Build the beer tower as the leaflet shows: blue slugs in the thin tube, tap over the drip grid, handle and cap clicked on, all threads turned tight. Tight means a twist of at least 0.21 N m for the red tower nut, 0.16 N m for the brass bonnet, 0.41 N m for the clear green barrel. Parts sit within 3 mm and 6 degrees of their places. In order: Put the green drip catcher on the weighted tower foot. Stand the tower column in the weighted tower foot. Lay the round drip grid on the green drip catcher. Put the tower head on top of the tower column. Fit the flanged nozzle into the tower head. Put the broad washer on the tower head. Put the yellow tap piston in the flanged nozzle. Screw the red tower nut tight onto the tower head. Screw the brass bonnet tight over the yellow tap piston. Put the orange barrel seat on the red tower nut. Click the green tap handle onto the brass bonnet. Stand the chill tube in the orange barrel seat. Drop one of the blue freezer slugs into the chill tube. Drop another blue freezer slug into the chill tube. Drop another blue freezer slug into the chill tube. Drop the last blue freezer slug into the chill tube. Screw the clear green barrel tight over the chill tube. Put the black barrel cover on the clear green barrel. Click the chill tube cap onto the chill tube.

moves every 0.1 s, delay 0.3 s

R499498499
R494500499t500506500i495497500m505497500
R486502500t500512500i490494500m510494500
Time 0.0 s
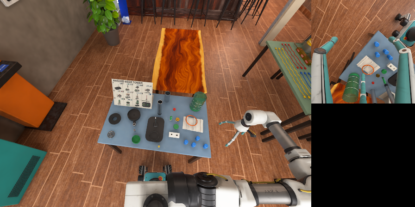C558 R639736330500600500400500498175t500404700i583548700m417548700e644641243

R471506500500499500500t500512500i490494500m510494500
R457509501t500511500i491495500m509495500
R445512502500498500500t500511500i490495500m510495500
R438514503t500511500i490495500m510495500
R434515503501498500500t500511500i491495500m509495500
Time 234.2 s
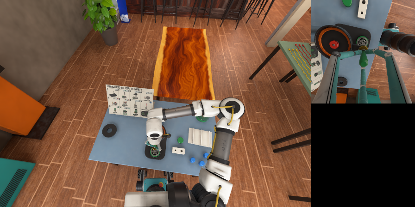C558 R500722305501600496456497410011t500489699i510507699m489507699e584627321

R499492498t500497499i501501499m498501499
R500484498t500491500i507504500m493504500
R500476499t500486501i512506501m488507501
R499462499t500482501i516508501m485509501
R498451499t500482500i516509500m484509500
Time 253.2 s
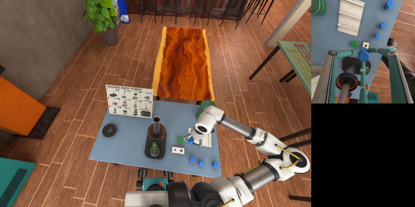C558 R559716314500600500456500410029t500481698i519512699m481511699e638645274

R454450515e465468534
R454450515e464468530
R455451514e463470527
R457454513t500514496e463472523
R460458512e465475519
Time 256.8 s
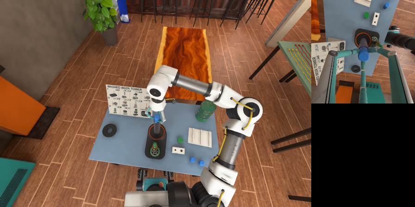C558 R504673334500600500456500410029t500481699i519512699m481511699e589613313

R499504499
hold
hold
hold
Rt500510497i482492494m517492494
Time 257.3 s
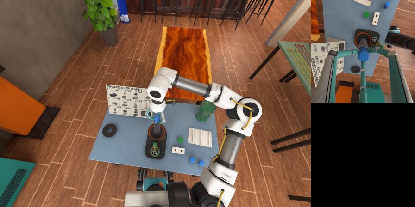C558 R504676334500600500456500410029t500481699i519512699m481511699e589615313

R499498499t500503499i494497498m506497498
R499497499t500499500i501500500m499500500
R499496499t500499500i501500500m499501500
R498494499t500498500i501501500m499501500
R499492498t500498500i502501500m499501500
R501488497t500493500i505503500m496503500
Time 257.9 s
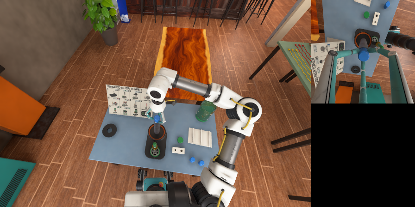C558 R504676334500600500456500410032t500480699i520512699m480512699e589615313

R505487496t500488500i509505500m491505500
R510489493t500484500i513507500m487507500
R516493491t500483500i515508500m485508500
R523498488t500488500i510505500
R527502485m495503500
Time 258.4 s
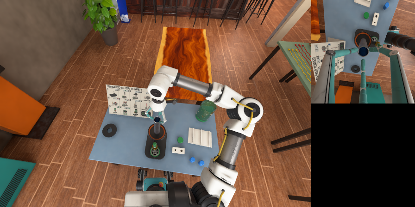C558 R505672333500600500456500410045t500472699i525515700m475515699e590613312

R530507484e533508483
R530510484
R531514484
R531518483
R532522483
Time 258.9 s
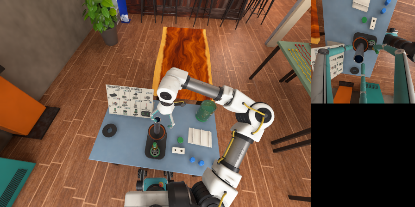C558 R515672328499600500456500410078t500454699i539523700m461523699e600615307

R533525482
R536530481
R540536479
R544540477
R545542476e543533455
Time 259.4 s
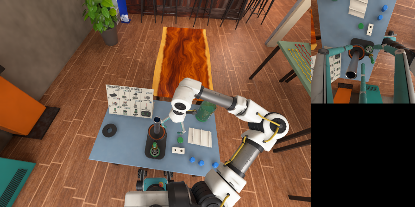C558 R529681322499600500456500410078t500454699i539523700m461523699e614622299

R546542476
R545543476
R546543477
R546543477
R546542476
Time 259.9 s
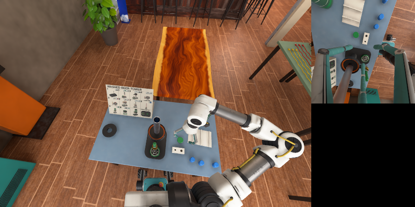C558 R546696313499600500456500410078t500454699i539523700m461523699e632635283

R545542476
R545543476
R546543476
R546542476
R546542477
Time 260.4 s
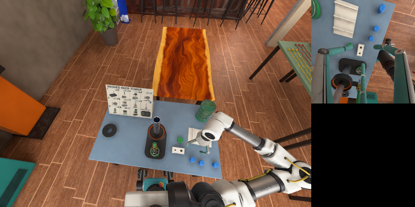C558 R567716304499600500456499410078t500454699i539523700m461523699e644652256

R546542477
R546543477
R546543476
R546542476e485515444
R543539478e485514453
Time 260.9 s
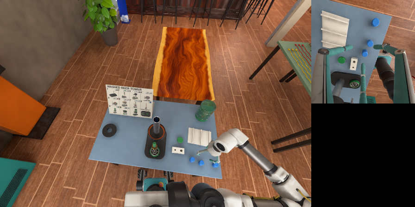C558 R587735294499600500457499410078t500454699i539523700m461523699e645661224

R538535481e486512463
R530527485e490504475
R521519488
R511510493
hold
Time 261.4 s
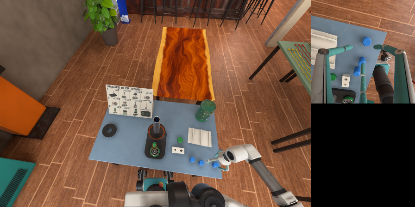C558 R608754284499600499456499410078t500454699i539523700m461523699e639665202

R500500499
hold
hold
hold
hold
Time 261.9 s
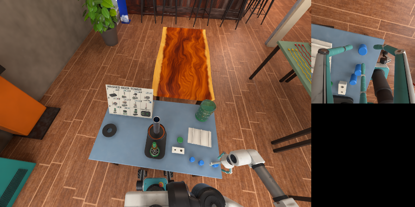C558 R615761281499600500456500410078t500454699i539523700m461523699e637666198

hold
hold
R499498501
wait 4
R499506500t500506500i495497500m505497500
R499513501t500511500i490494500m510494500
R499520501t500512500i489494500m510494500
R499522500t500512500i489494500m510494500e504502508
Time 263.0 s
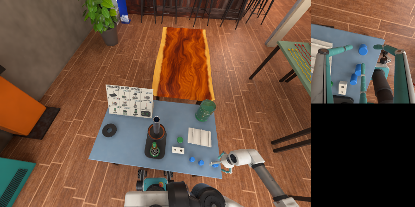C558 R615761281499600500456500410078t500454699i539523700m461523699e638666198

R499519500t500512500i489494500m510494500e503503506
R499514499t500512500i489494500m510494500e501503503
R499507500t500512500i490494500m510494500e501501502
Rt500505500i495497500m504498500e500500500
R499500499t500503499i495497498m504498499
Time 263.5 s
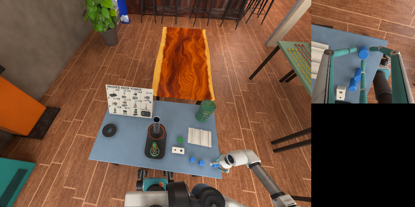C558 R615769281499600499456499410044t500472699i524514700m474515699e639666201

Rt500508497i487492495m512493496
Rt500515494i479488491m520488492
Rt500517495i479488492m521488492
Rt500516495i479488492
hold
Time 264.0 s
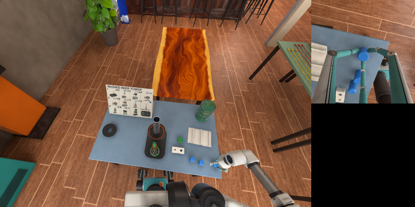C558 R615772282499600500456500410031t500478700i518511700m480511700e639667203

hold
R498492500
R497484500
R495478502e498501494
R492475503e499501497
R487473506e501500503
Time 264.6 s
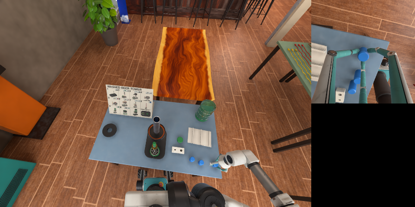C558 R615771282499600500456499410030t500480699i518511699m480511699e639667202

R481470508e503499507
R474468511e506499514
R469466514e508498523
R462463517e510498534
R457459519e512495542
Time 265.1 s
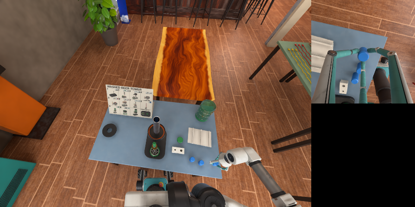C558 R611760284499600500456500410030t500480699i518511699m480511699e639666202

R454456521m522489492e512492551
R452455521e510489558
R452455521
R451454521
R451454521
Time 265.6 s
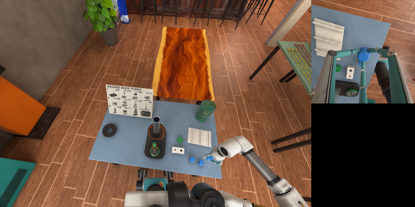C558 R595744291500600500456500410030t500480699i518511699m480511699e644664218

R451454522
R451455521
R451455521
R451455521e478466561
R452454521
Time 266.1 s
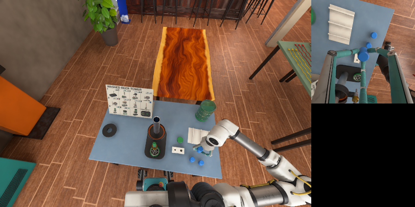C558 R574724301500600500456500410030t500480699i518511699m481511699e645655249

R452454521
R452454520
R451455521
R451455521t500515496i478489492
R451455521e461467535
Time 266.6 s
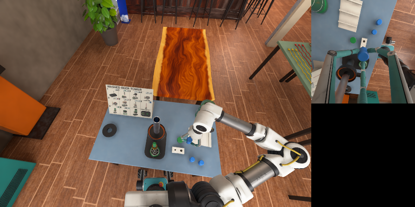C558 R553705311500600500456500410030t500480699i518511699m481511699e635639278

R452455520e459467530
R455458519
R459463517
R464469515
R467475514
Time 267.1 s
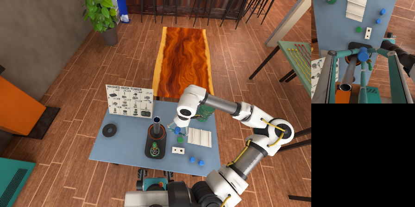C558 R532685320500600499456500410030t500480699i518511699m480511699e617623297

R469480513
R469484513
R470489512
R470492512
R473496511
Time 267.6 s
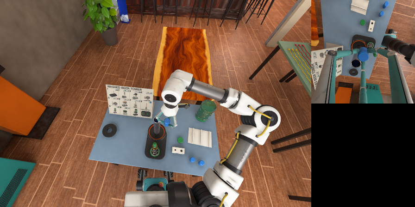C558 R517672327500600499456499410030t500480699i518511699m480511699e601614306

R477498509
R485499505
hold
hold
R499499499
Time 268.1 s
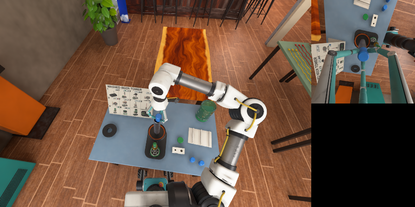C558 R505669333500600499456499410030t500480699i518511699m480511699e590611311

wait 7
R499499498
hold
hold
hold
R499500498
R500501497
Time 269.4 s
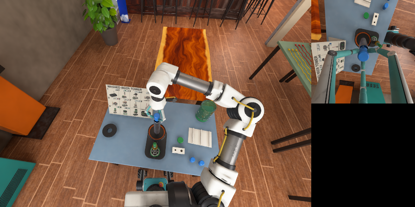C558 R504669333500600500456500410030t500480699i518511699m480511699e588611312

R500502497
R500504498
R499505498t500514496m523489491
R499505499e503501499
R499505499
R499505499
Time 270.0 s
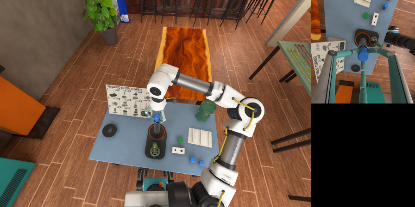C558 R504670333500600500456500410030t500480699i518511699m480511699e589612312

R499505499
R499505499
R499505499
R499505498
R499505498
